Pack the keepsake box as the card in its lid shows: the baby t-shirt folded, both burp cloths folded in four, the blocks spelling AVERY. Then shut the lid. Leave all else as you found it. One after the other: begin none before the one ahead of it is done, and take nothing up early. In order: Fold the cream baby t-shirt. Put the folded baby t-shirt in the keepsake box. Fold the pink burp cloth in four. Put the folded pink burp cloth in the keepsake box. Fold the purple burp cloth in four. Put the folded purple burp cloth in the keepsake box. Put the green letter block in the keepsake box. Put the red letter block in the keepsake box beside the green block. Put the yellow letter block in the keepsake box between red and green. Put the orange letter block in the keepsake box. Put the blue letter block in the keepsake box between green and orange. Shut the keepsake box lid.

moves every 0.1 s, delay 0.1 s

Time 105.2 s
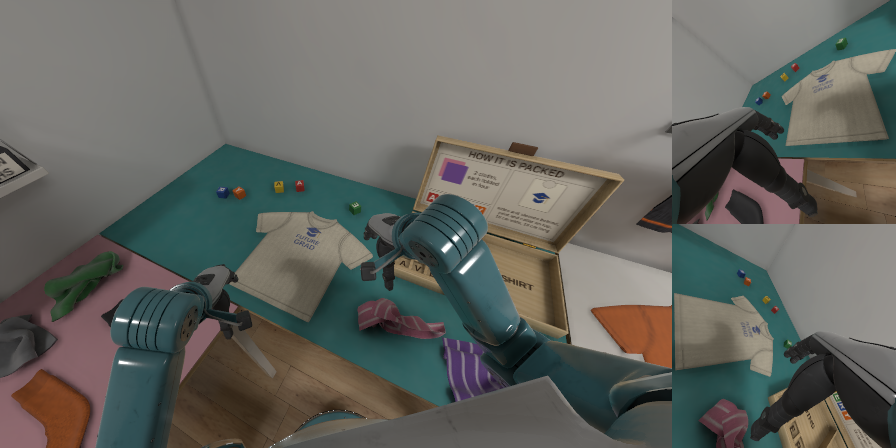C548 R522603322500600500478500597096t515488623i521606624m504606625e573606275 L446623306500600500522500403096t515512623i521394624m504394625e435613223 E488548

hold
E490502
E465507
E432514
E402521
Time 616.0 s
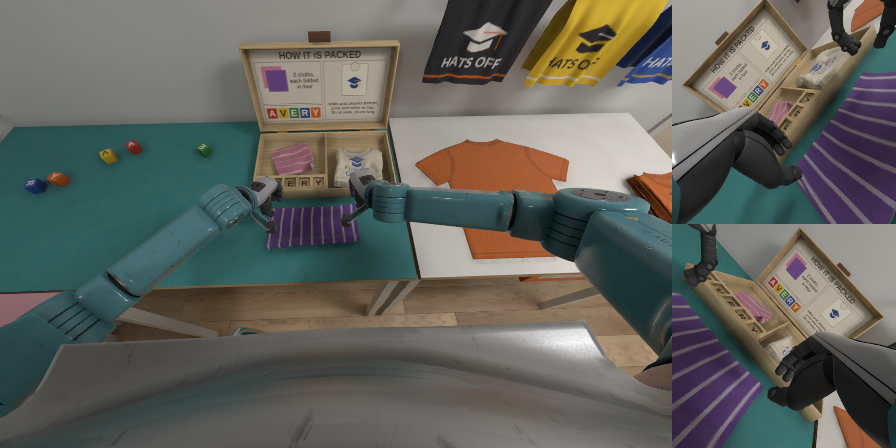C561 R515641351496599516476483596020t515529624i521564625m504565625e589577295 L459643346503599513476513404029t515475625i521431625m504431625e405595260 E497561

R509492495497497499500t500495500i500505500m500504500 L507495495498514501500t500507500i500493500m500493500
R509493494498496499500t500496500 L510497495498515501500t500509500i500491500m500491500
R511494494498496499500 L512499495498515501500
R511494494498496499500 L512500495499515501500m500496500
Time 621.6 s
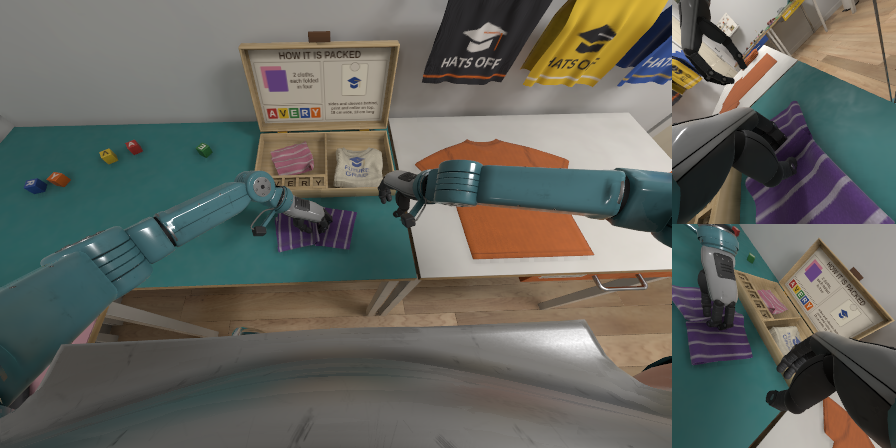C561 R535630338500600500453500589031t515524624i521570625m504570626e611560290 L484656334503600500401503489012t517462620i521438623m504432623e417586282 E497561

Lt500495499i500505499m500504500
L499503500500501500500m500504500
L499504500t500495499i500504499m500504500
L499503499500500500500i500504500
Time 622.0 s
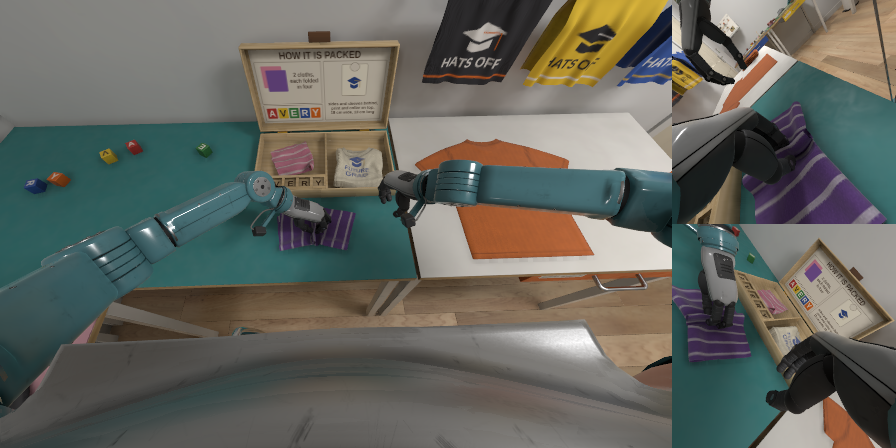C561 R535630338500600500453500589031t515524624i521570625m504570626e611560290 L484657335504600501401504490004t517459620i521442622m504437623e417587282 E497561

Lt500495499i500504500m500503501
L498504499500500499500t500494498i500505499m500503500
Lt500493498i500506499m500504500
L498504499
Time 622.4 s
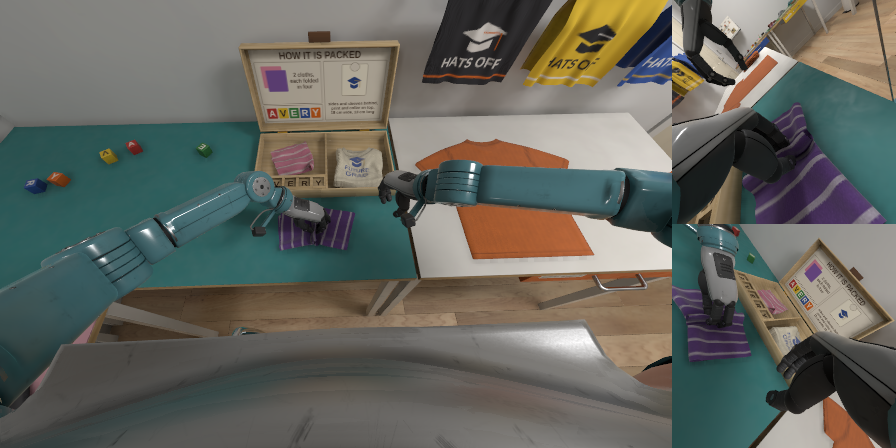C561 R535630338500600500453500589031t515524624i521570625m504570626e611560290 L484656335505600501401505490003t516459621i521443623m504439624e417587282 E497561

L498504499499500500500t500492497i499507498m500504499
L498504499499500499500t500491497m500504499
L498504499500500499500i499508498m500504499
hold
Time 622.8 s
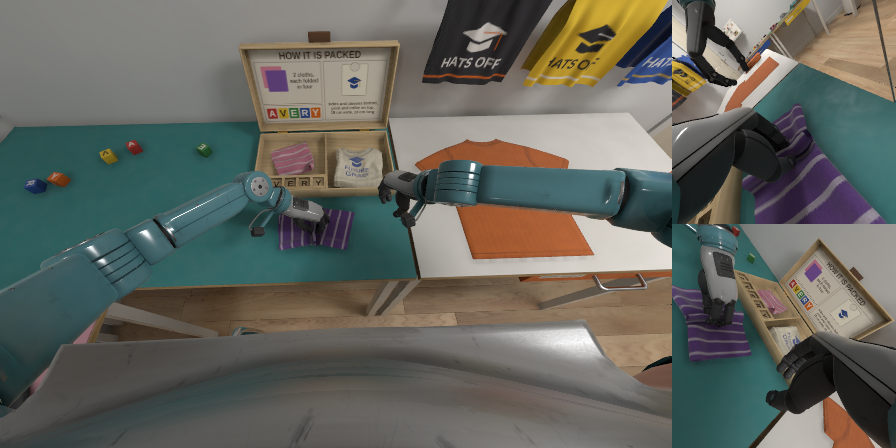C561 R535630338500600500453500589031t515524624i521570625m504570626e611560290 L484656335507600501401507490002t516459621i520444624m504441624e417587281 E497561

L499504500500500500500
Lt501490497i500508497m500504499
Li500508497
L498504499t501489496
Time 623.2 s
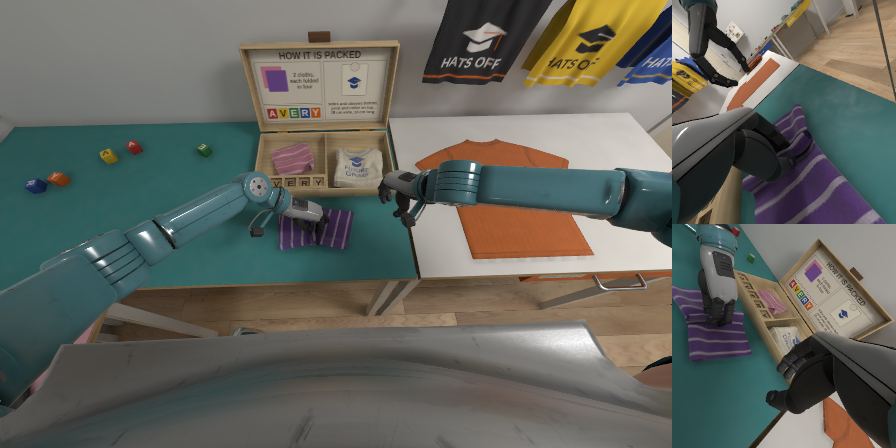C561 R535630338500600500453500589031t515524624i521570625m504570626e611560290 L484656335508600501401508490001t516459622i521444624m504442624e417587281 E497561

Li500509497m501504499
Lt501489496
Lm500505498
L499504499
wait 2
L499499499499500501500
L499495499499500502500
L499490500500501502500t501488495i499510496
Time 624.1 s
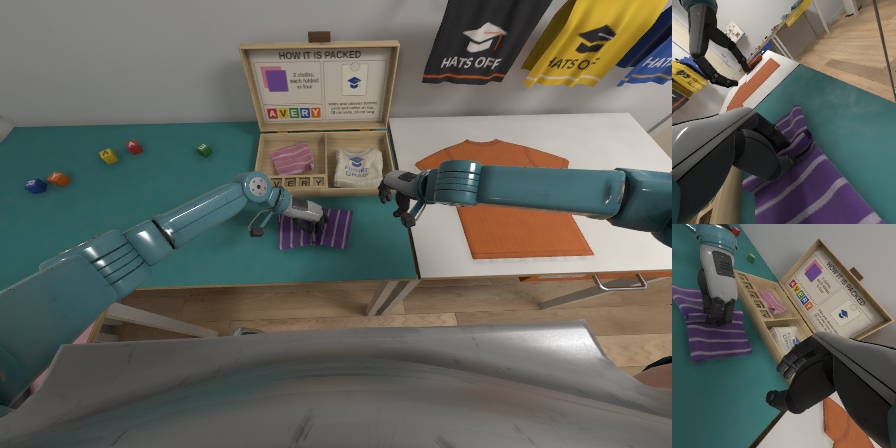C561 R535630338500600500453500589031t515524624i521570625m504570626e611560290 L484656335507600501401507490000t516459622i521444625m504443624e416587281 E497561

L500488500500501502500
L500486500499500502500
L500484501
L500483501500500501500
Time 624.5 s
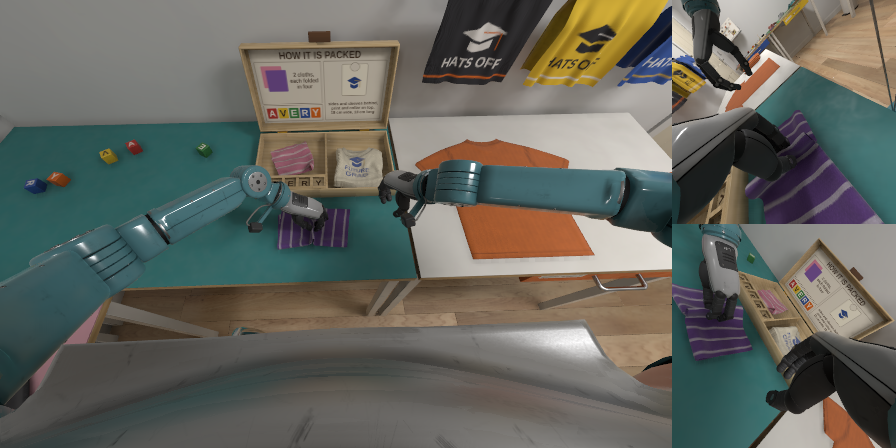C561 R535630338500600500453500589031t515524624i521570625m504570626e611560290 L484651334504600500401504490000t516459622i521444625m504443624e414585282 E497561

L500483501
L500483501500500501500
L500483501500500501500
L500483500500500501500
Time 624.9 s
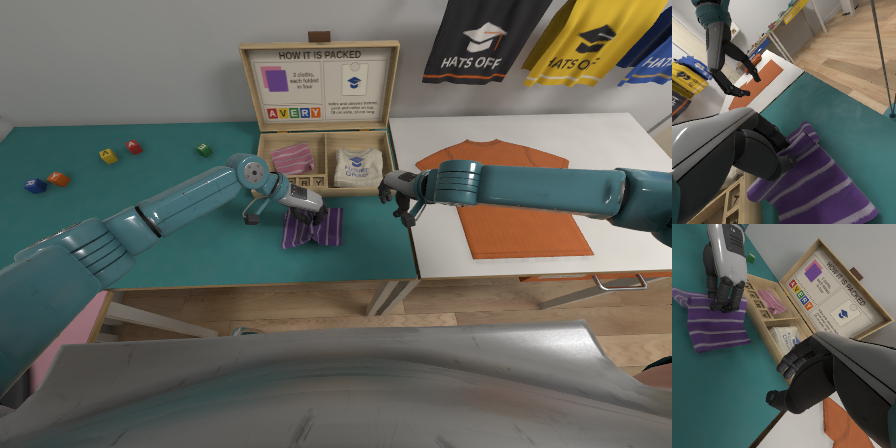C561 R535630338500600500453500589031t515524624i521570625m504570626e611560290 L484644335503600500401503490000t516459622i521444625m504443624e412582283 E497561

L499482501500500501500
L499482501499500501500
L499482501499500501500
L499482501
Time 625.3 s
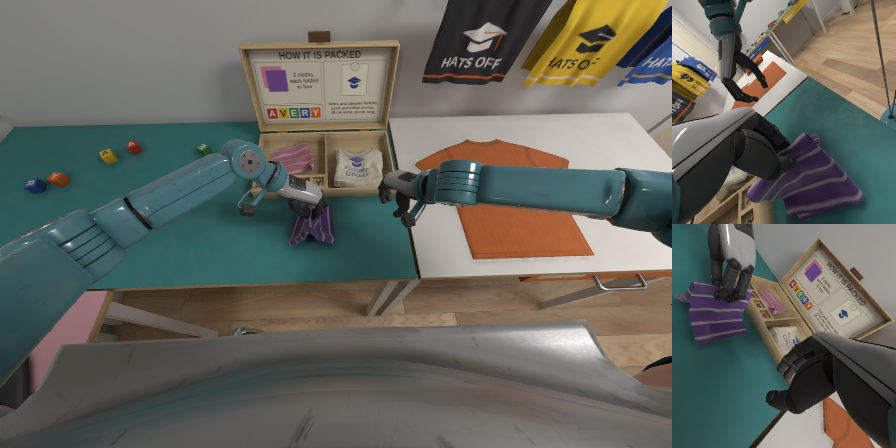C561 R535630338500600500453500589031t515524624i521570625m504570626e611560290 L483636335501600500401501490000t516459622i521444625m504443624e410580285 E497561

L499482501
L499482501
L498482501500500501500
L498482501
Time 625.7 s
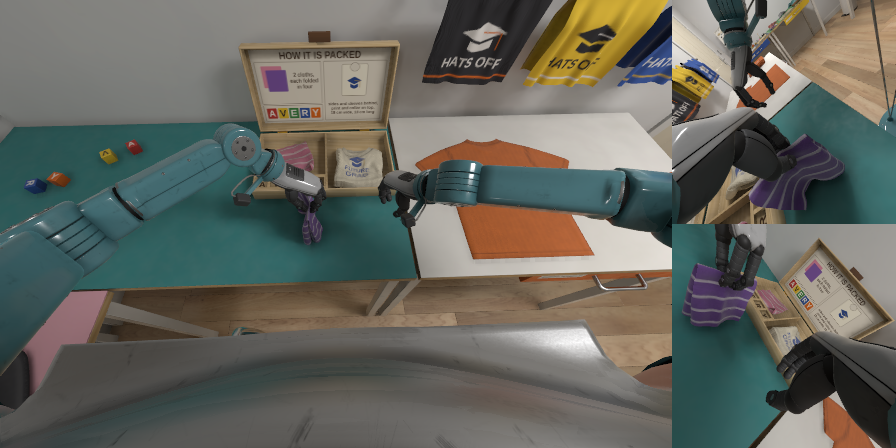C561 R535630338500600500453500589031t515524624i521570625m504570626e611560290 L483628335501600499400501490000t516459622i521444625m504443624e408577286 E497561

L499481501
L499481501e496489505
L499483501
L499490501
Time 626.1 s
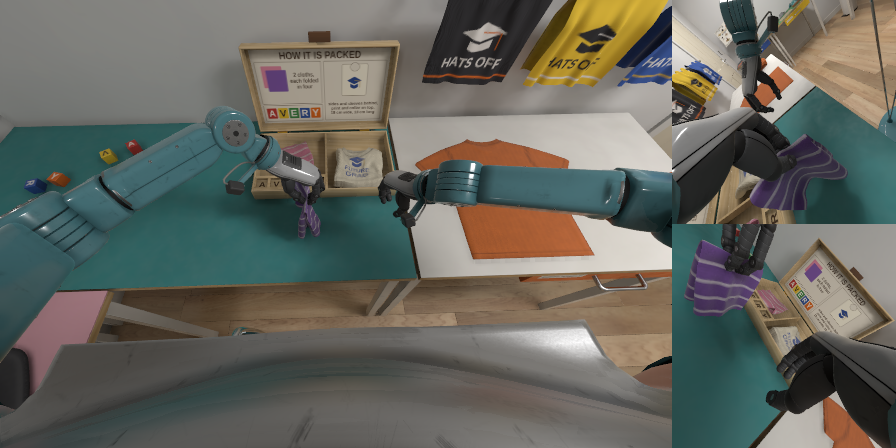C561 R535630338500600500453500589031t515524624i521570625m504570626e611560290 L482620336500600500400500490000t516459622i521444625m504443624e406573288 E497561

hold
hold
hold
hold
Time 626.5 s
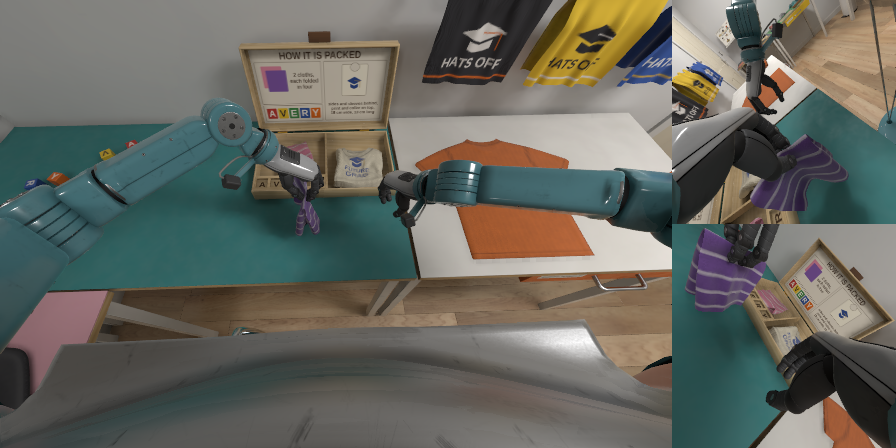C561 R535631338500600500453500589031t515524624i521570625m504570626e611560290 L482618336500600499400500490000t516459622i521444625m504443624e406572288 E497561

hold
hold
hold
hold
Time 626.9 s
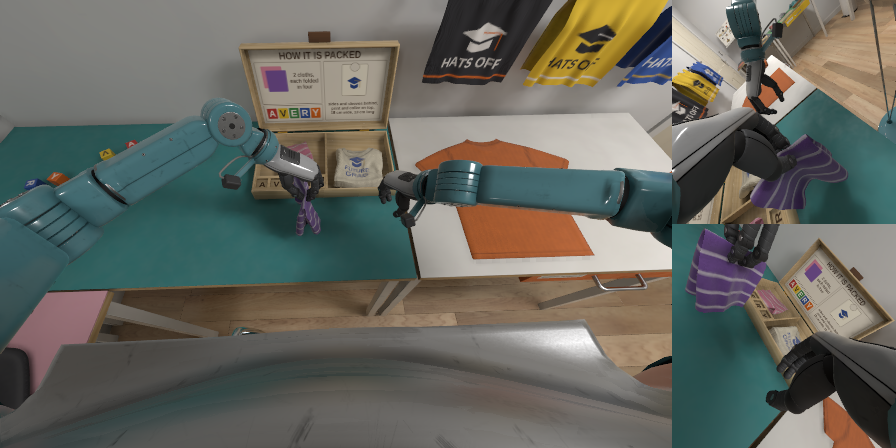C561 R535630338500600500453500589031t515524624i521570625m504570626e611560290 L482618336500600499400500490000t516459622i521444625m504443624e406572288 E497561

L485499502501499501500
L469498504
L462498504501498500500
L462498504502498500500
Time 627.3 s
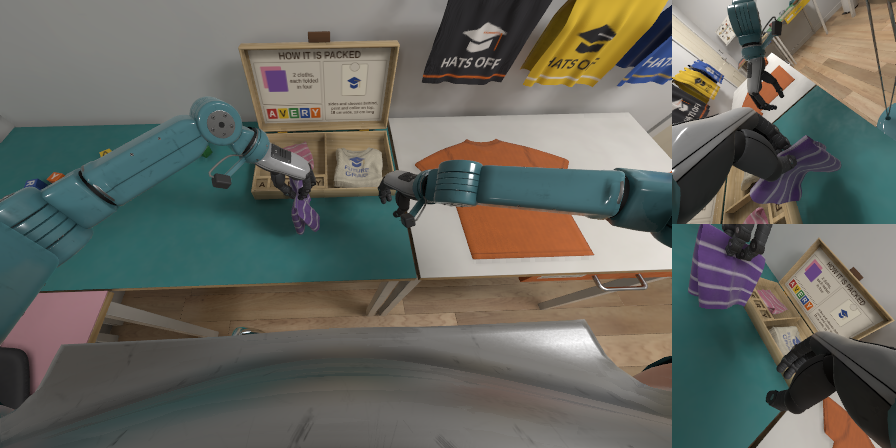C561 R535630338500600500453500589031t515524624i521570625m504570626e611560290 L475617337499600500401499489000t516459622i521444625m504443624e402571286 E497561

L462498504502498500500
L463498504501498500500
L463499504501498501500
L462499504502498501500
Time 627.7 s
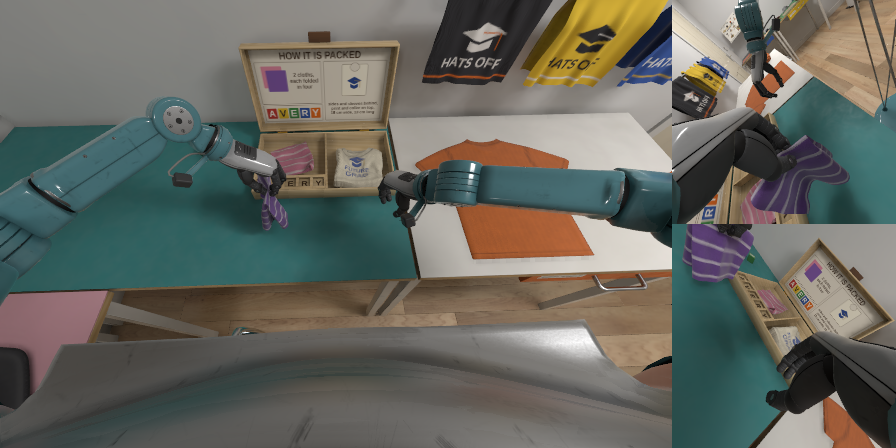C561 R535630338500600500453500589031t515524624i521570625m504570626e611560290 L459616339500600503401500486000t516459622i521444625m504443624e393569280 E497561

L462498504502498501500
L463498505
L463499505501498500500
L462499505502497500500
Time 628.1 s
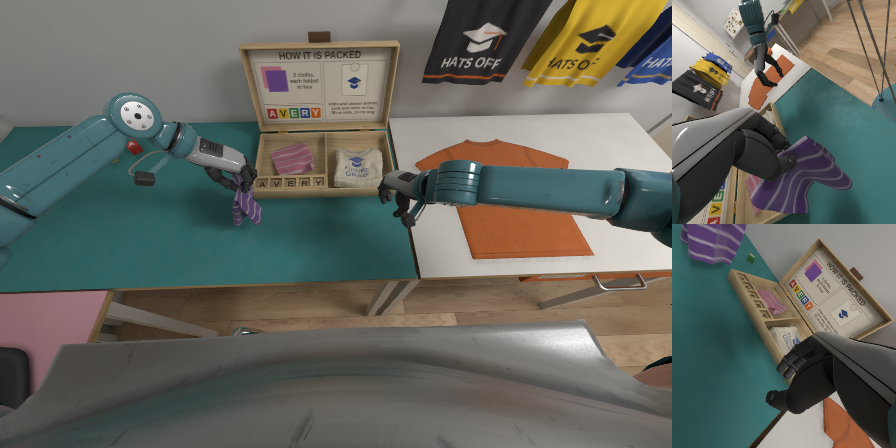C561 R535630338500600500453500589031t515524624i521570625m504570626e611560290 L443616340498600505401499483000t516459622i521444625m504443624e387566275 E497561

L462500505502497501500
L463500507501497501500e491492493
L463500507501497501500e492492495
L462500507502497501500e494494495
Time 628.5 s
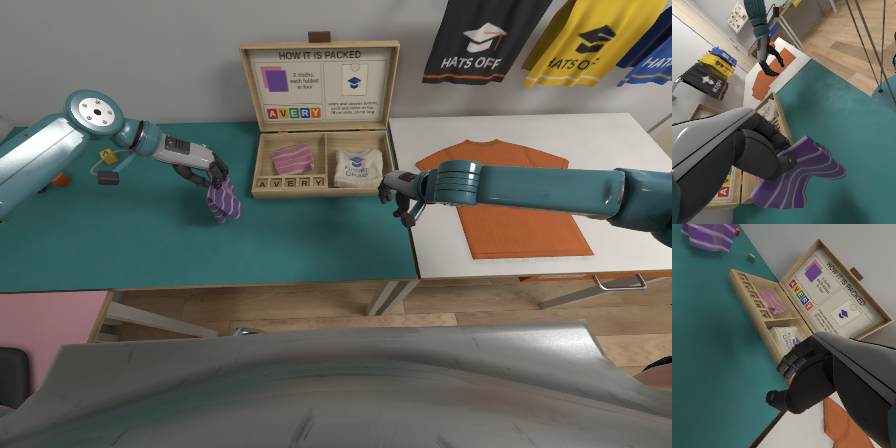C561 R535630338500600500453500588031t515524624i521570625m504570626e611560290 L427615343498600508402499479000t516459622i521444625m504443624e382563270 E497561

L462500507502497500500e496496496
L462501507501497500500e498496499
L462501508501497501500
L463501508502497501500
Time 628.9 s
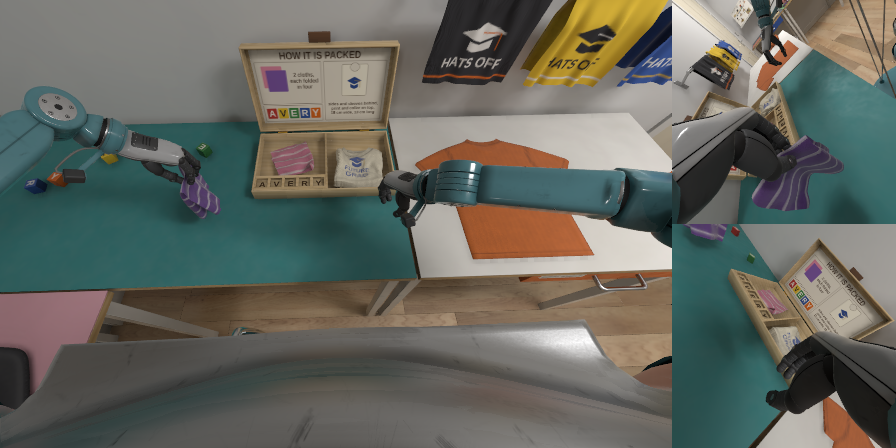C561 R535630338500600500453500589031t515524624i521570625m504570626e611560290 L410616346497599510403500475000t516459622i521444625m504443624e380561269 E497561

L463500507502497501500
L462500507502497501500
L462501508501497501500
L465501507501497501500
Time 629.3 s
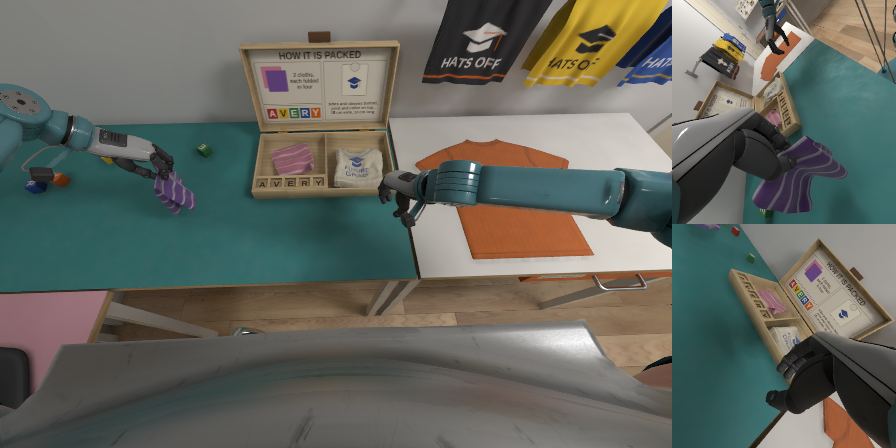C561 R535630338500600500453500589031t515524624i521570625m504570626e611560290 L393616349496599512404500471000t516459622i521444625m504443624e381560270 E497561

L479500505
hold
L500500500t501488496
hold
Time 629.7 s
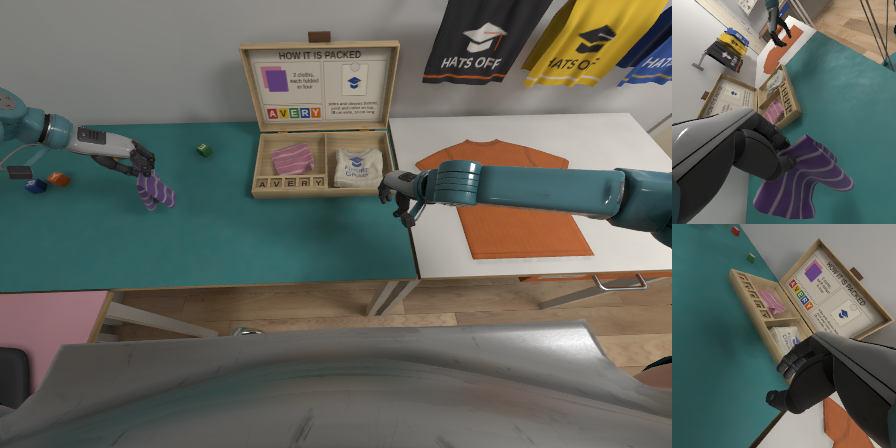C561 R535630338500600500453500589031t515524624i521570625m504570626e611560290 L384616351495599513405500468000t516459622i521444625m504443624e383559274 E497561

hold
B502501494
L500500500i500511496m501504498 B509503480
B517505463
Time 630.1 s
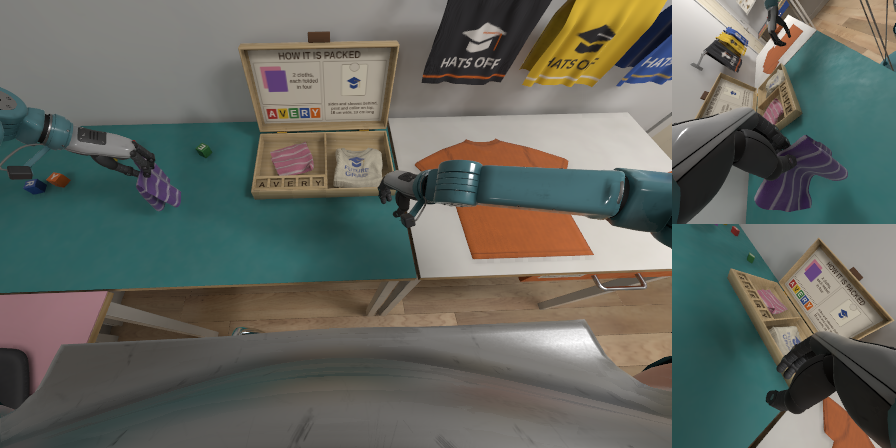C561 R535630338500600500453500589031t515524624i521570625m504570626e611560290 L384616351495599513405499468000t516459623i521444625m504443624e383559274 E497561

B523507449
B526508441
Lt500487495 B526508441
B524507447
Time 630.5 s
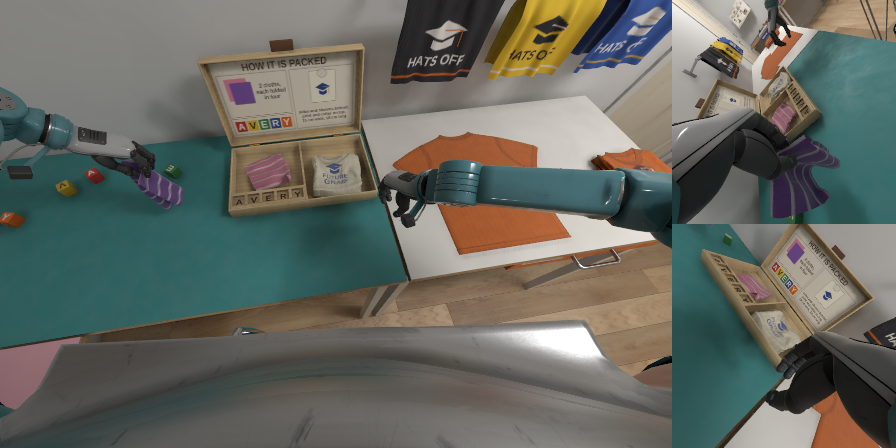C561 R535631338500600500453500589031t515524624i521570625m504570626e611560289 L384616351495599513405499468000t517459623i522444625m505443624e383559274 E497561

B518506458
B510504475
hold
hold
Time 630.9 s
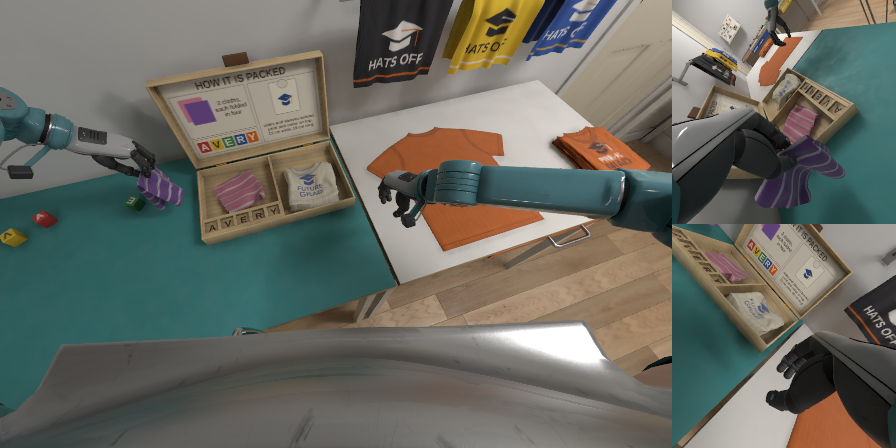C561 R535631337500600500453500588031t515524624i521570625m504570626e611560289 L384616351495599513405499468000t517459623i522444625m505443624e383559273 E497561

hold
hold
hold
hold
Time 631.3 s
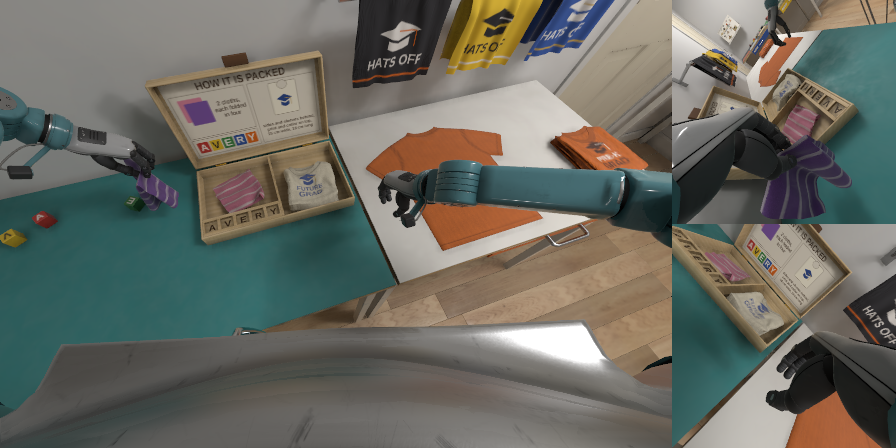C561 R535631338500600500453500589031t515524624i521570625m504570626e611560290 L384616351495599513405499468000t517459623i522444625m505443624e383559274 E497561

hold
hold
E514494
E541482
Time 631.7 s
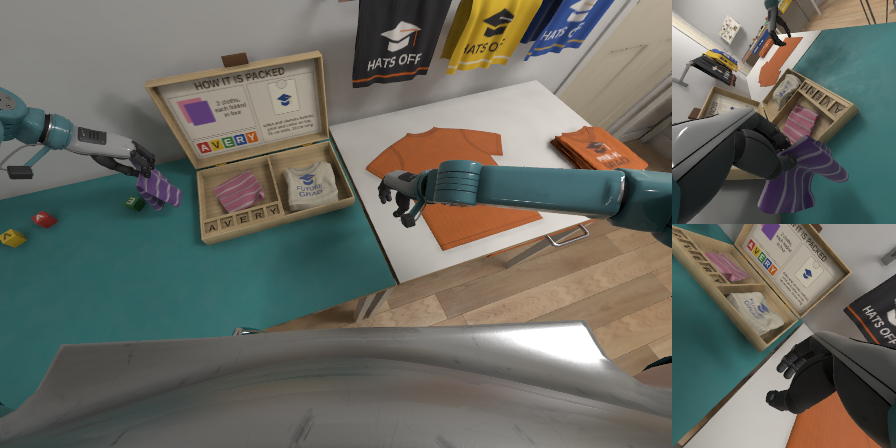C561 R535630338500600500453500589031t515524624i521570625m504570626e611560290 L384616351495599513405499468000t517459623i522444625m505443624e383559274 E497561

E573468
E593459
E592460
E569470
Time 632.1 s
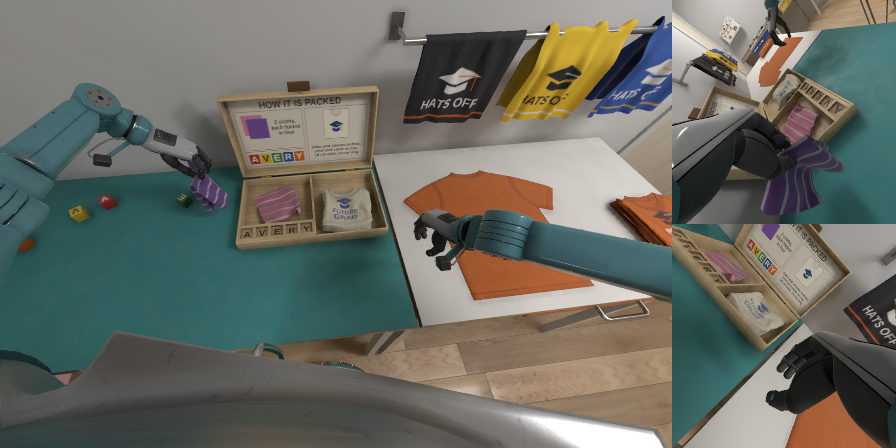C554 R560632324500600500477500597031t515524624i521570625m504570626e621562258 L417618375498599514400499493000t517459623i522444625m505443624e396561301 E512554

hold
hold
hold
hold
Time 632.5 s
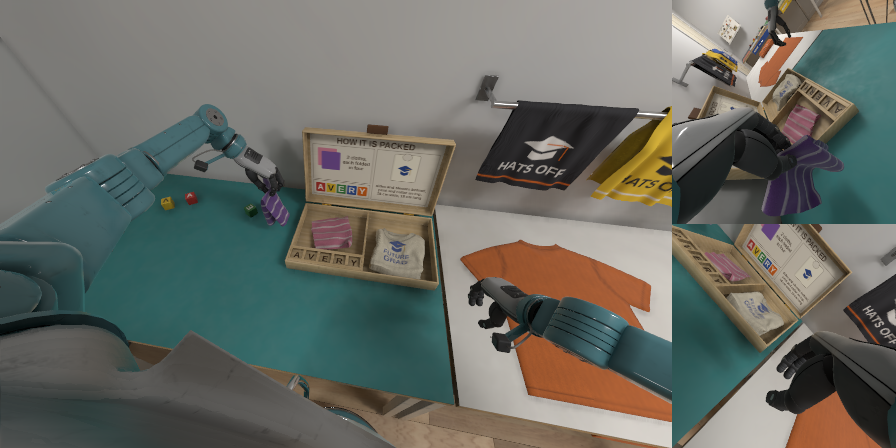C548 R579634306500600500501500600031t515524624i521570625m504570626e624564228 L452620389502599514401499517000t517459623i522444625m505443624e415563322 E526549

hold
hold
hold
hold
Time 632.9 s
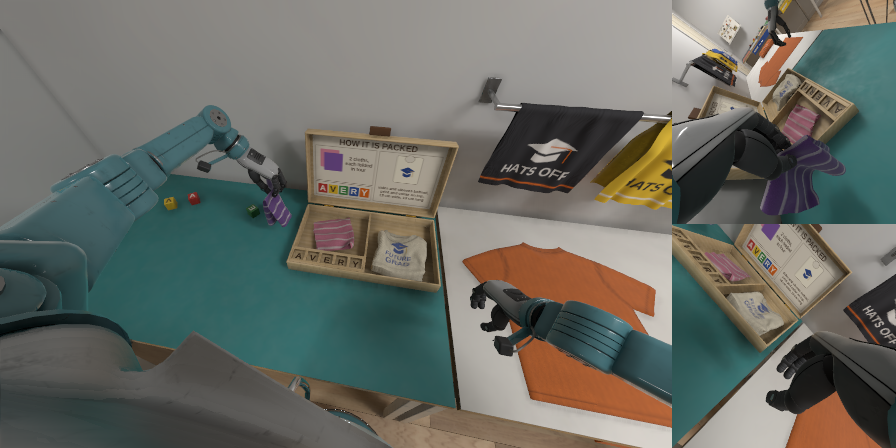C548 R580634306500600500501500600031t515524624i521570625m504570626e624564227 L453620390502599514401499517000t517459623i522444625m505443624e415563322 E526548

hold
hold
L502508500499500500500
L503515499498500500500
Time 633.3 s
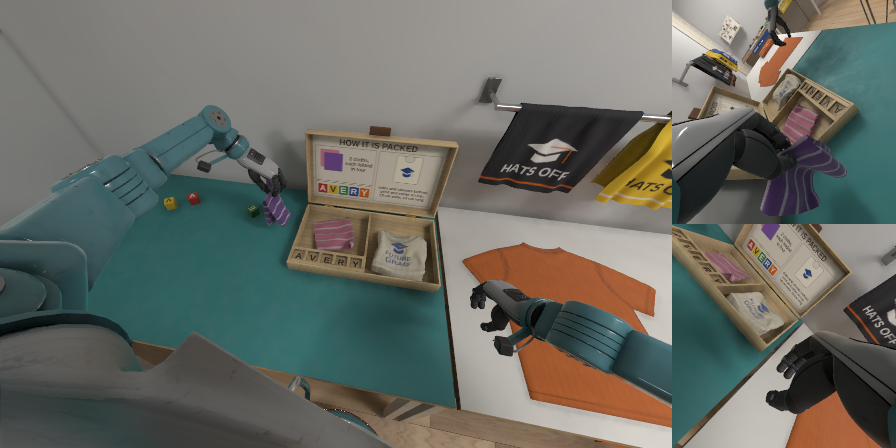C548 R580634306500600500501500600031t515524624i521570625m504570626e624564227 L453620390502599514401499517000t517459623i522444625m505443624e415563322 E526548

L504518499497499500500
L505517499
L507516498499500500500
L508515498499500500500
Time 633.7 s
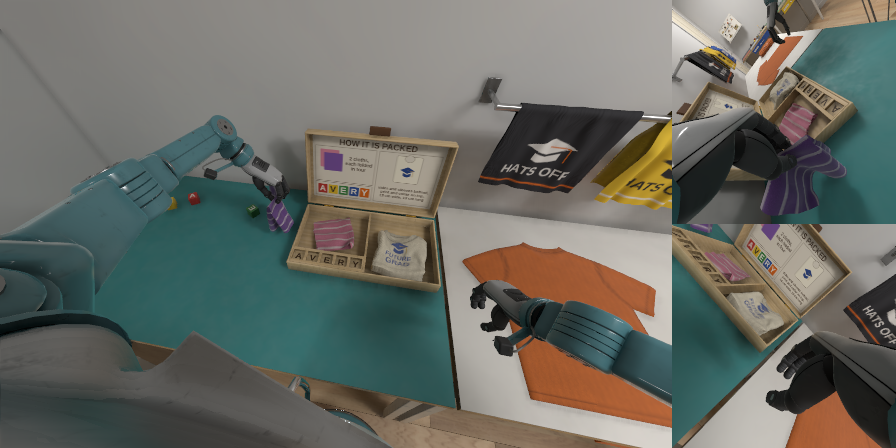C548 R580634306500600500501500600031t515524624i521570625m504570626e624564227 L455627389502599511401500516000t517459623i522444625m505443624e420565323 E526548

L510512498499500500500
L512510498499500501500
L515508497
L517506497
